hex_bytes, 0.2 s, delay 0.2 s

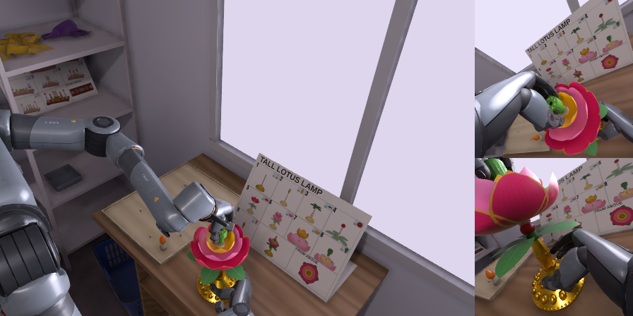R 3 980 699, -61 42 67, 68 -16 71, 52, tips 16 12 123, 27 81 124, 6 81 125, -13 40 67. L -7 794 713, -1 100 -1, -43 -2 -90, 37, tips 16 -20 124, 26 -73 125, 6 -73 125, -13 -41 61. Base. Camera 1034, 3 60 80, 100 -5 0

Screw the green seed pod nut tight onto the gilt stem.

7C87F682880080080088F80B8588007FA7D58018007DE8018008008008028037F38218158FDB418007DC8007FE7CB804800800800800800800800800800
